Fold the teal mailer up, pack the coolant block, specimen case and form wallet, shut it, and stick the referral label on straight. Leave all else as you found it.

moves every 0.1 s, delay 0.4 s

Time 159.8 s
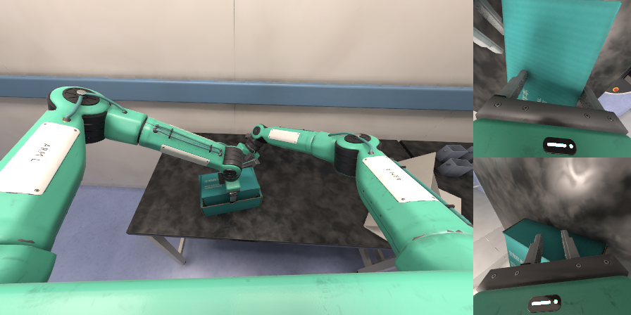C549 R500665381442575469575564517035e585585331 L498655349497599516519516403091e419555333 E499549

hold
hold
L500498497
L500493495e499494500
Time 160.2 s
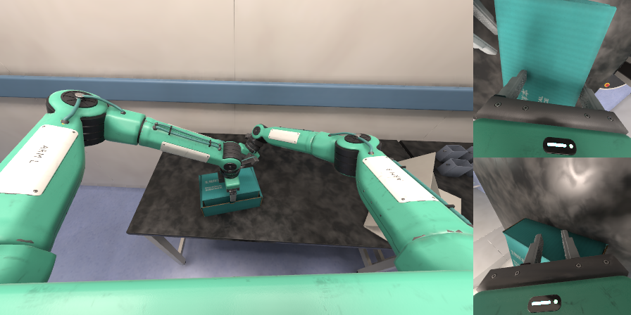C549 R500665381442575469575564517035e585585331 L498655348499600507519508402092e418556333 E499549

L502491488e500495500
L503492482e501495501
L504493478e502497501
L504494480
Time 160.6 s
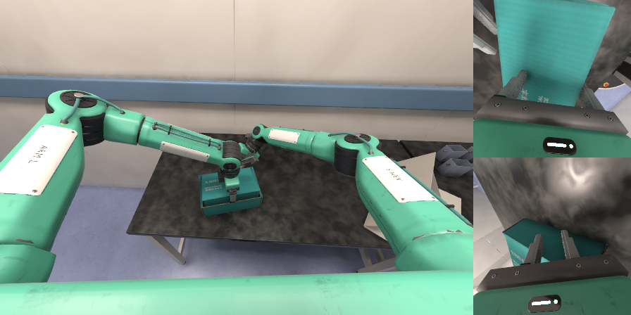C549 R500665381442575469575564517035e585585331 L498654347499600506519506402091e417556333 E499549

L502499486
L501506493499500500500
L500509495
L501509496498500500500
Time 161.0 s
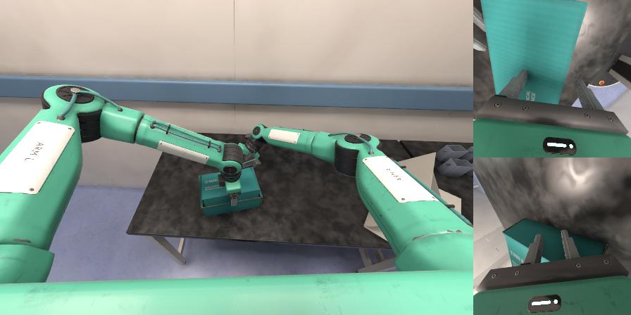C549 R500665381442575469575564517035e585586331 L500651340499600505519505402090e417553333 E499549

L500510496498500500500
L500511496498500500500
L500512497497500499500
L500511497497500499500
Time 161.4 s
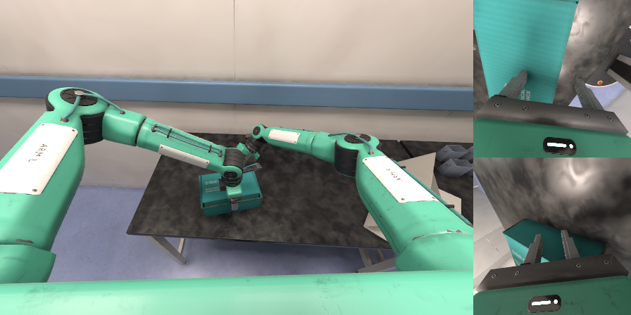C549 R500666381442575469575564517035e585586331 L500654338499600504519504402091e418555333 E499549

L500507498
L500503498
hold
hold
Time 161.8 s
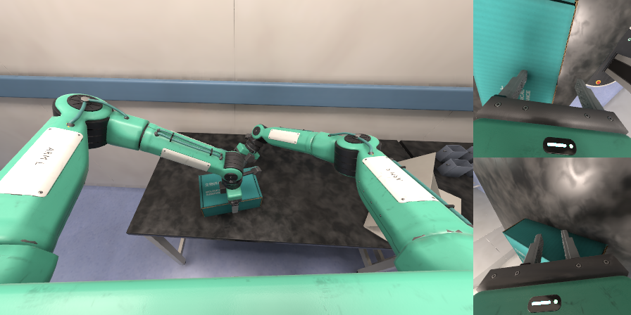C549 R500666381442575469575564517035e585586331 L500658337500600501519501402090e418558333 E499549

R505493501500500499500 L500498498499500500460
R512486504501501498500 L500493498499500500460
R523474509502501497500 L500483498499500500460
R532465511503501495500 L499475499501501500467
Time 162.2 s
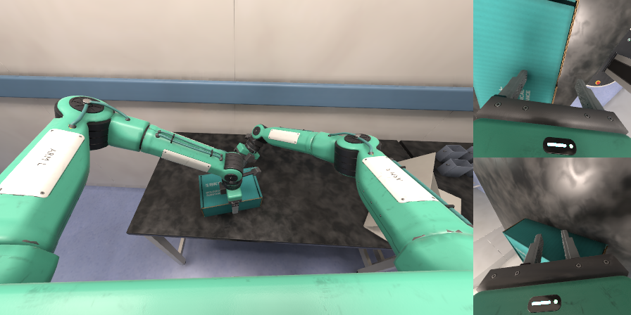C549 R500666381442575469575564517035e585586331 L500659337500600501519501402091e419560333 E499549

R538459512503502494500e525467501 L498473500509503503500e502476500
R539459507504501493500 L496474501516505505500e511469502
R538461494505500491500 L495475502523507507500e517469502
R537466479506499489500 L493475502528508509500
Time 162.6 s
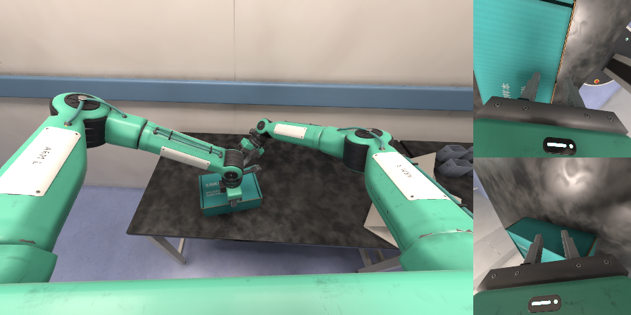C549 R507658384445578471577561518035e590581331 L500654336500600500519500402035e418558332 E499549

R535469466507498487500 L494476503530509509500
R534470459507497486500e534457483 L496478506529509508500
R534472456507496486500e533458479 L502484514525508505500
R534473455507496486500e530461477 L510490524521507502500
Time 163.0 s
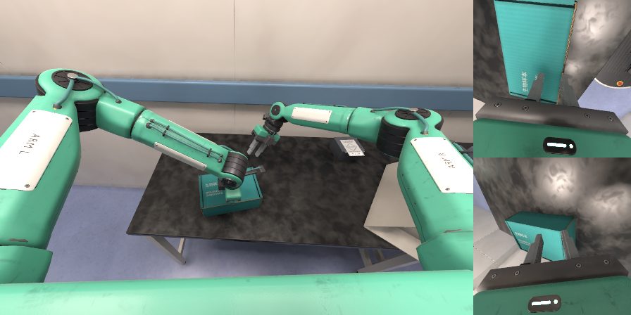C549 R524641384454586477584550520035e604565329 L498643337493596527509528404030e421545333 E499549

R533473455507496486500e527466476 L518496534517507499500
R533472456507497486500e524468475 L524500541514508496500
R532474457507497486500e521472475 L525502543513508495500
R529476460506497487500e518476476 L526501543513508495500e503520503
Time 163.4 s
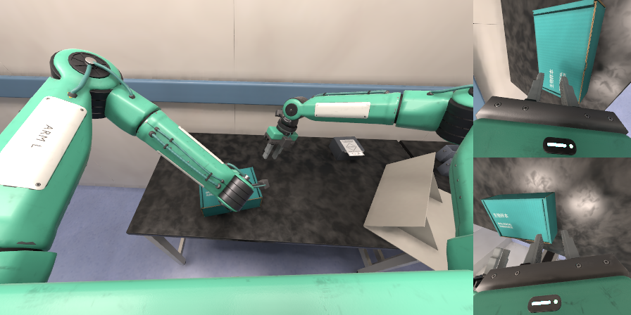C549 R539629367473595486591530528035e620547322 L498636343491577563494563422030e432538334 E499549

R521482470504497490500 L526502542512508495500e498527503
R513488481503498493500 L526502544513508495500e495534502
R506494491e502498496 L525502544513508495500e497535501
L526503543513508495500e497537500
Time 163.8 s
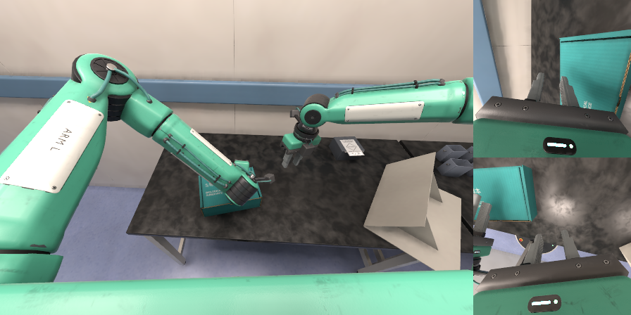C549 R553618349492600497593509535035e632532309 L509636360502562578490578438030e439540335 E499549

L526500544513508495500e502534499
L525503542513508495500
L524501541512508495500
L522501537511507496500e509531496
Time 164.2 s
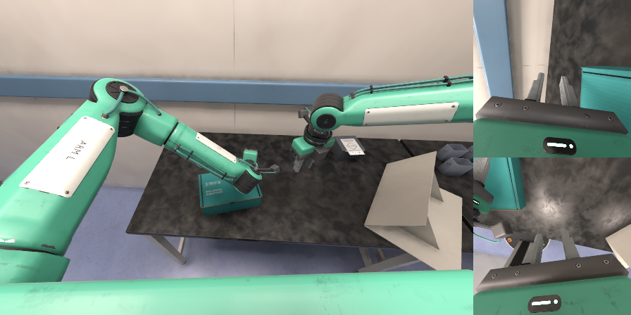C549 R558613342500600501593500537035e637528303 L521636379515546588490589455030e438553336 E499549

L516501528508506497500e506529496
L509501516505504498500
L503499507
hold
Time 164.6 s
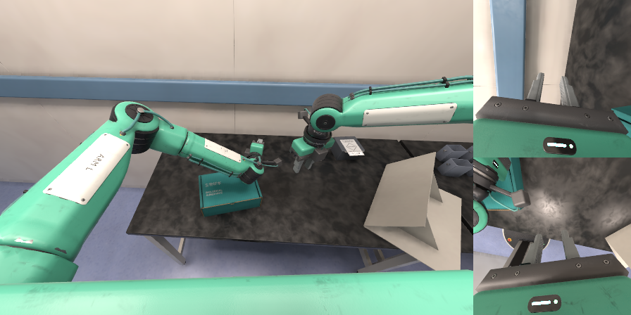C549 R558614342500600500593500537035e636527303 L532637397528528592492596473030e442565335 E499549

hold
hold
hold
B502494495
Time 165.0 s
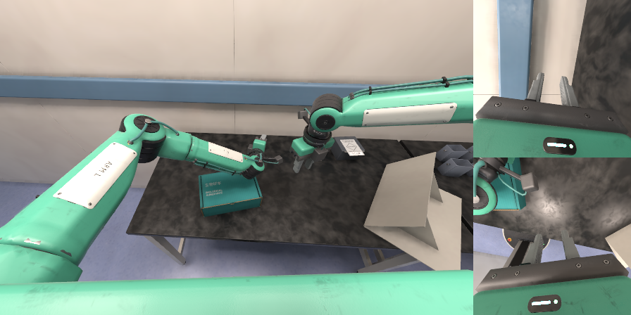C549 R558614342500600500593500537035e636527303 L536638404532521592493598480030e444572334 E499549

B504482487
B507469479
B510459472
B512450465
L501500500501500500500 B513442459
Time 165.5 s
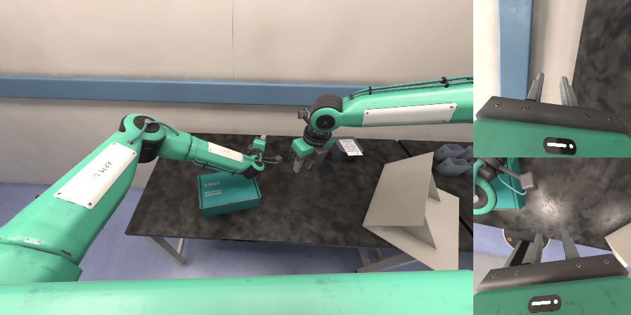C549 R559614342501600500593499537035e637527304 L536637404533521592493598480030e444572334 E499549

B513438457
B513437456
B513438457
B512444460
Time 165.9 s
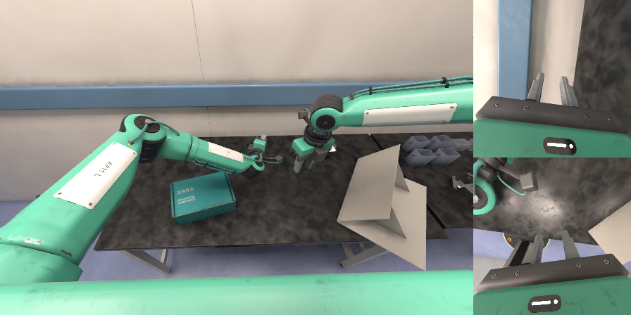C549 R558614342500600500593500537035e633527304 L536638404533521592493598480030e439572332 E499549

B511451465
B509460471
B507471479
B504483488
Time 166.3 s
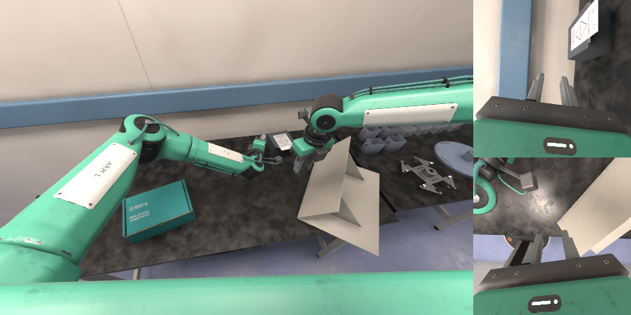C549 R558614342500600500593500537035e631527304 L535638404533521592493598480030e438573332 E499549

hold
hold
hold
L501499499
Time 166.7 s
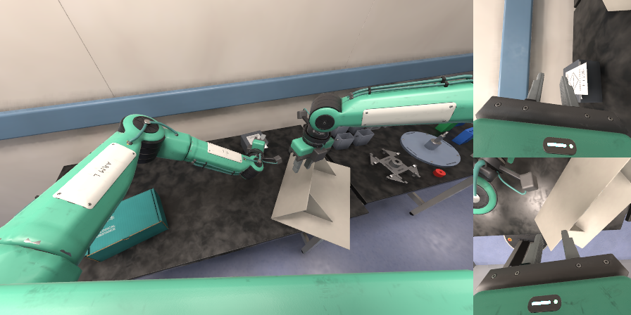C549 R557614342500600500593500537035e633527304 L534638404532521592493598480030e440573333 E499549

hold
hold
hold
hold
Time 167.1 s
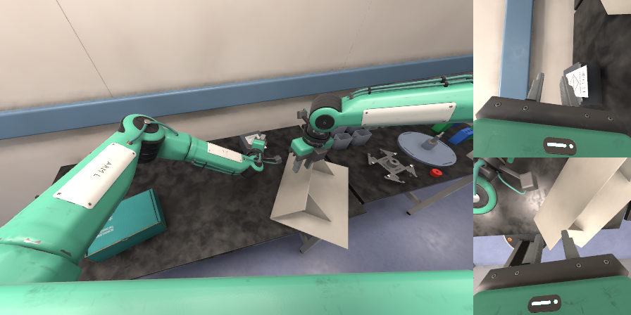C549 R558614342500600500593500537035e637527304 L535638404533521592493598481030e444573334 E499549

hold
hold
L500503499
L499508498501500500500
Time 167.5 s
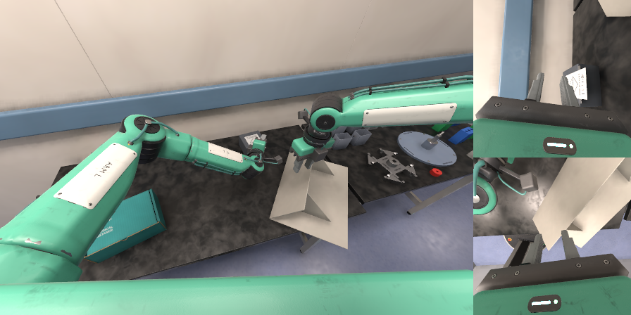C549 R558614342500600500593500537035e636527303 L535638404533521592493598480030e443573334 E499549

L498517498502501499500
L498525497502501499500
L498530497503501499500e503535490
L498531498503501499500e503538488
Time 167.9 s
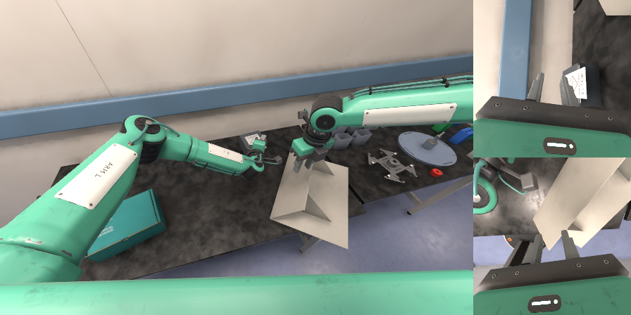C549 R558614342500600500593500537035e636527303 L536639404533521592493598481030e444573334 E499549

L496529500503501499500e505531489
L496523503503501499500e508521491
L495513509
L494504514
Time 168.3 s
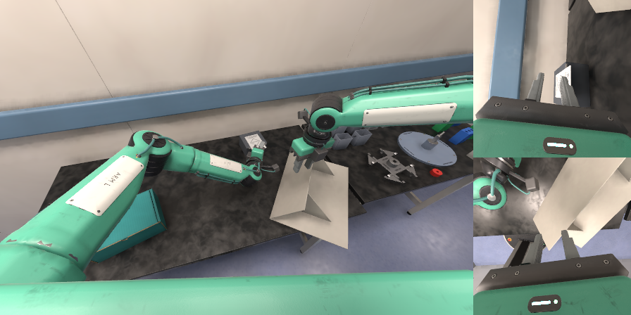C549 R558614342500600500593500537035e636527303 L535650403534517592494599484030e445583331 E499549

L493501516
L493500516
L495499510
hold
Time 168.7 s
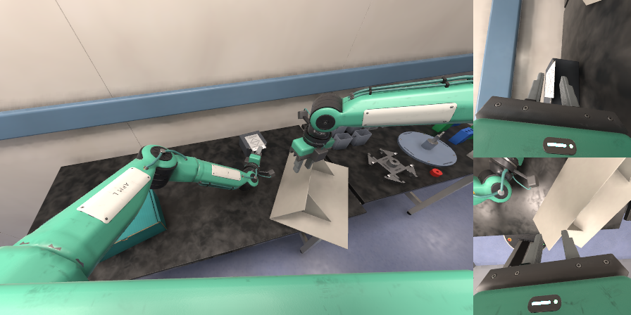C549 R558614342500600500593500537035e636527303 L534659407535514593495599487030e447593327 E499549

hold
L498498499
hold
hold
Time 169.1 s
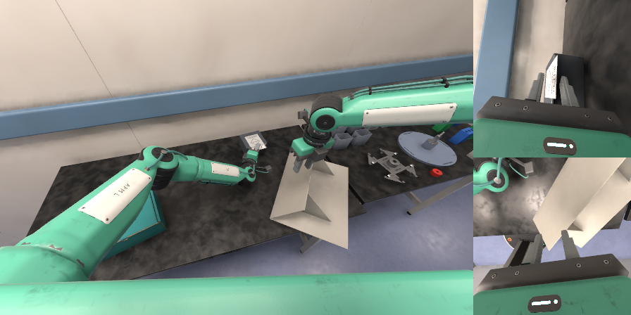C549 R558614342500600500593500537035e636527303 L532660412535514593495599487030e447594327 E499549

L499498499
hold
hold
hold
L499498499500500499470
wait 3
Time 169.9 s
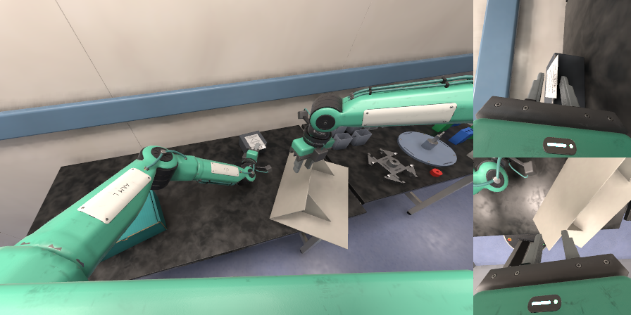C549 R558614342500600500593500537035e636527303 L531659412535514593495599487030e447593327 E499549

L500496497
L501490494
L501483491e495486506
L501477491
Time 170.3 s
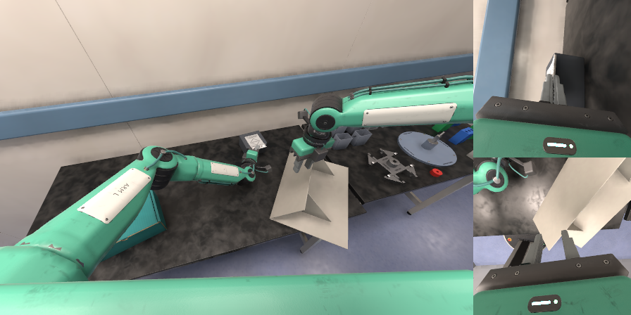C549 R558614342500600500593500537035e636527303 L532659412535514593496599487001e447594327 E499549

L502473493
L501468494
L497467492500501501500e486476507
L492470486500502500500e483475507
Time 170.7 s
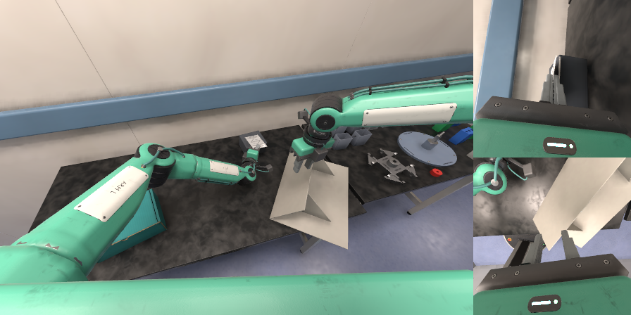C549 R558614342500600500593500537035e636527303 L532655410535514593496599487000e445590328 E499549

L481479477500504500500
L470489465500506500500
L462495458501507500500
L459497456501508499500
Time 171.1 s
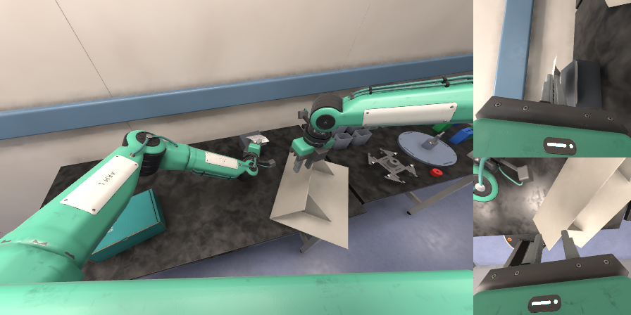C549 R558614342500600500593500537035e636527303 L532643407536514592495599487000e440582332 E499549

L460497456500508499500e444501485
L460498456500508500500e444502481
L460498455501508500500e442506475
L460498455501508499500e443509470
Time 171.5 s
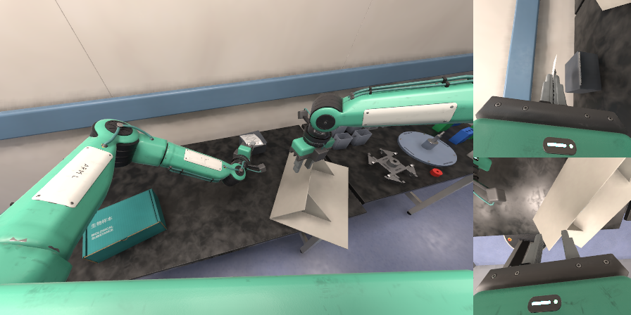C549 R558614342500600500593500537035e636527303 L521637394543514589493599487000e423575332 E499549

L460498455500508499500e446506467
L460498455500508500500e445507460
L461498457501508500500e447504457
L462499458501508500500e450505452
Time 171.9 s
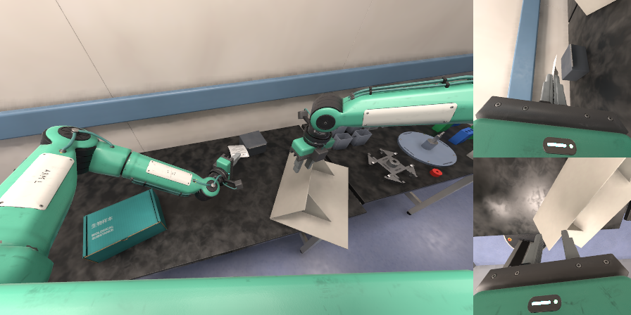C549 R558614342500600500593500537035e637527303 L504636376552514584492599488000e399575324 E499549

L469498465500507500500
L478499475500505500500
L489500486501503499500
L496501494
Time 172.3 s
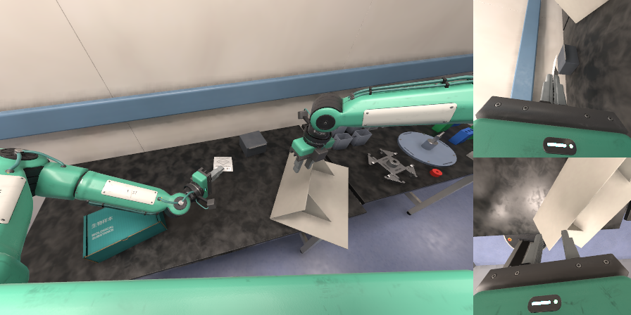C549 R558614342500600500593500537035e637527303 L488636357561514578491599489000e376577308 E499549

hold
hold
hold
hold
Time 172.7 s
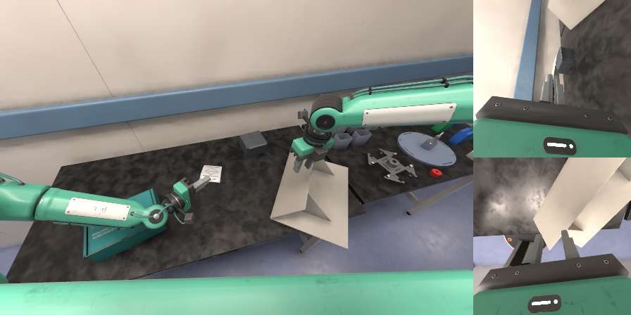C549 R558614342500600500593500537035e637527304 L478635347567514573491599490000e364577296 E499549

L501499499
L502499499
L502500499
hold
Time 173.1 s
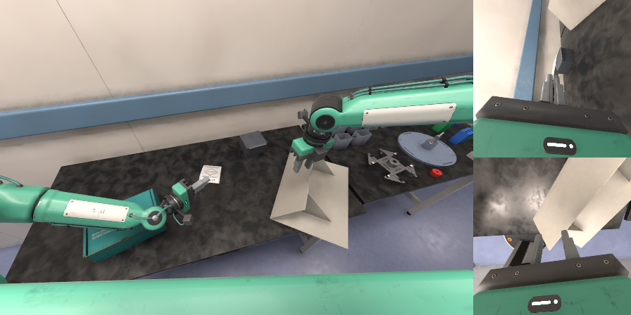C549 R558614342500600500593500537035e637527304 L477635346567513573491599490000e363577295 E499549

L500499499
hold
hold
B500501507
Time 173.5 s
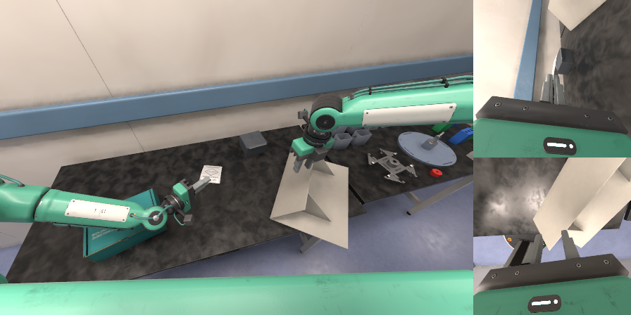C549 R558614342500600500593500537035e637527304 L478636346567513573491599490000e364577295 E499549

B500502520
B500504534
B500506547
B501507558
B501508567
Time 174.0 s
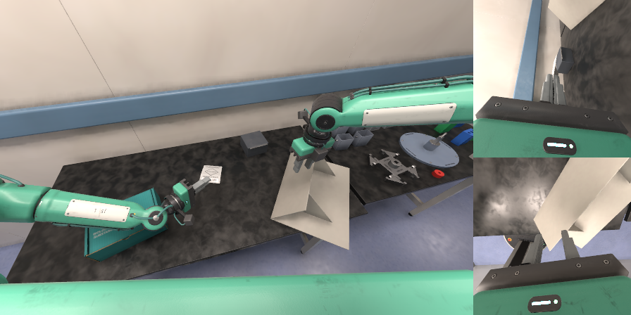C549 R558614342500600500593500537035e637527303 L478635346567514573491599490000e364577296 E499549

B500509573
B500509575
B500509574
B500509571
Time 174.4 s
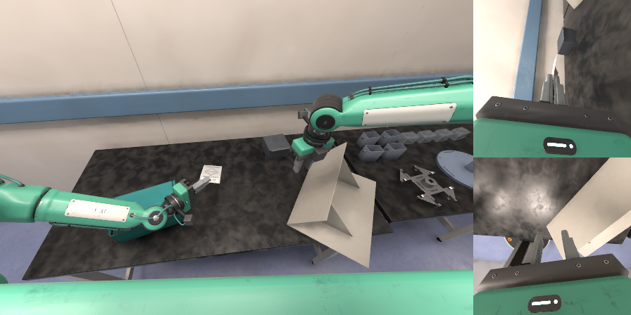C549 R558614342500600500593500537035e639527300 L478635346567513573491599490000e366577299 E499549

B500508565
B500507555
B500506544
B500504531
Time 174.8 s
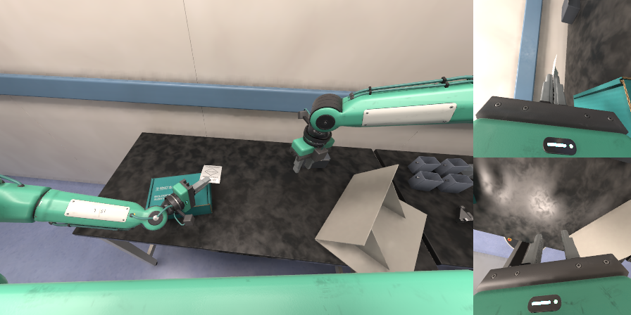C549 R558614342500600500593500537035e640527300 L478635346567513573491599490000e367577299 E499549

B500502516
hold
hold
hold
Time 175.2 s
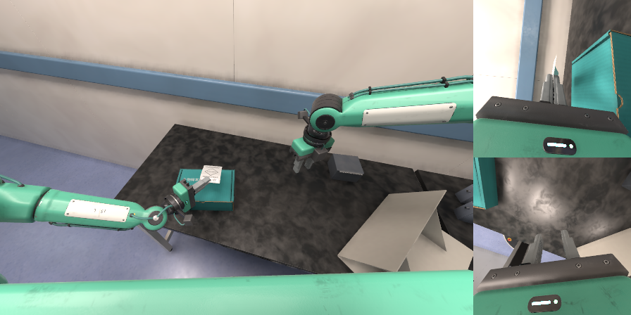C549 R558614342500600500593500537035e638527302 L478636346567513573491599490000e365577297 E499549

hold
hold
R494501501500501500500 L499509500500501500500
R488505504500503500500 L500518501500502500500
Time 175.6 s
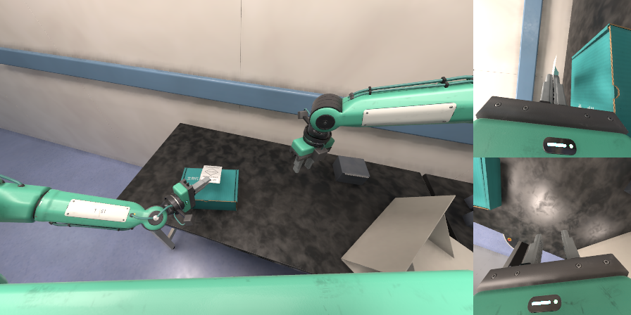C549 R558614342500600500593500537035e637527304 L478635346567513573491599490000e364577295 E499549

R477510510500506500500 L500522502500503500500
R468514515500509500500 L499522502500503500500e507508505
R461517517500510500500 L499522502500503500500
R458518517500510500500e459506532 L499520502500503500500
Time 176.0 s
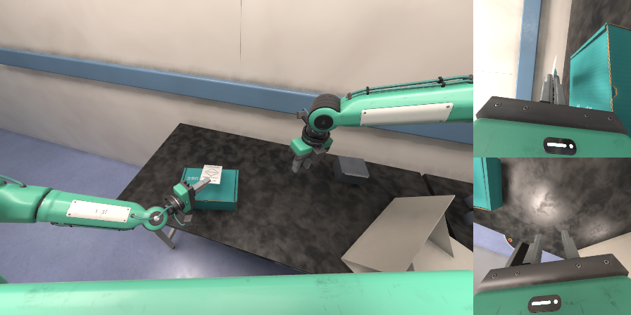C549 R556615343500600500593500536035e636527305 L478638347568514572491599490000e364578296 E499549

R458518517501511500500e456508530 L500512500
R458517518501511500500e457511527
R458517518501511501500e456515525
R459518518501511501500e457516522 L500499499
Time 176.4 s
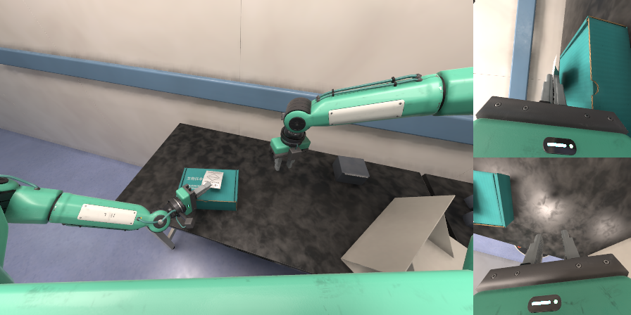C549 R543621350500600499597500523035e624529316 L478648348571513569491599491000e367582296 E499549

R461517518501510500500e457516519 L500500499
R465515516500509500500e462517515
R474511511500507501500e472514510
R484506506501504501500
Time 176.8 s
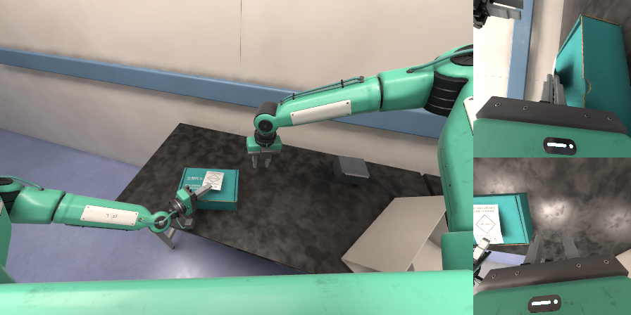C549 R525629358500600500600500507035e606533328 L478650348572513568490599491000e368584297 E499549

R494502503501502500500
hold
hold
hold
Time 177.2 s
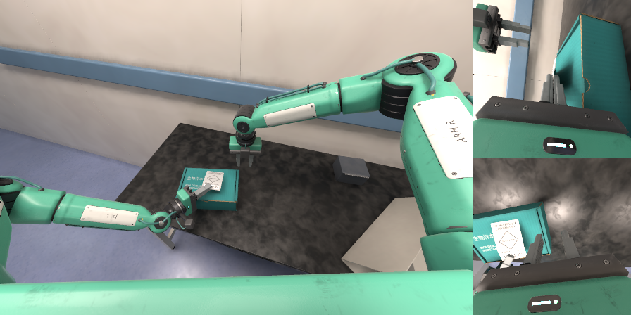C549 R511635364500600499600500495035e591539334 L478650348572514568490599490000e368584296 E499549

hold
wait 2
R502499499
hold
hold
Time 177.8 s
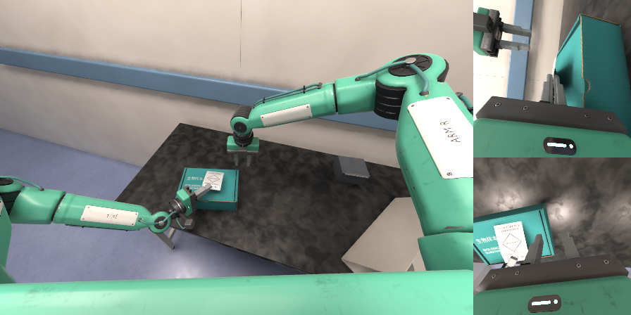C549 R510636365501600500600499494035e588540335 L478650348572514568490599491000e368584297 E499549

hold
R496502499 L501502499
R489504499 L501506499
R478509499 L501508499
R469513501 L500507499
R463515501e463516506 L500504499
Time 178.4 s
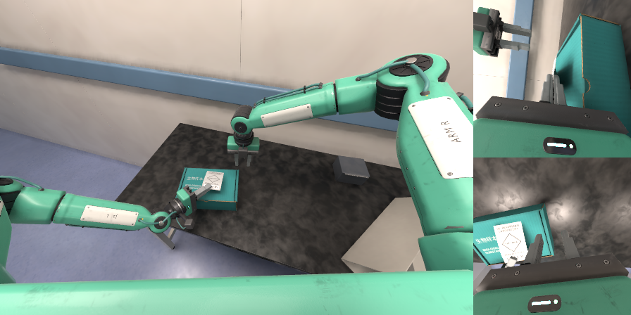C549 R510636365501600500600499494035e588540335 L478650348572514568490599491000e368584297 E499549

R461515501e462516504
R462515501e463517502 L501500499
R466514500e464516501
R475510500
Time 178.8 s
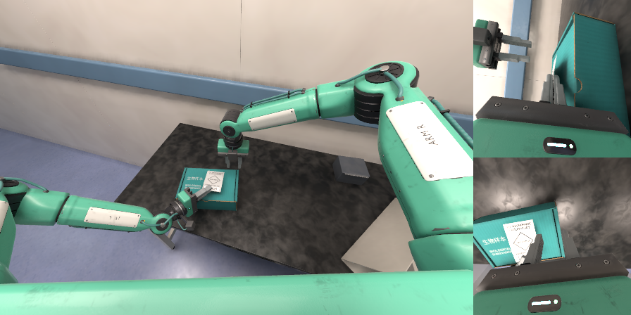C549 R499641366501600500600499494035e580544337 L478654348572514568490599491000e369586297 E499549

R484506500
hold
R499499499
hold
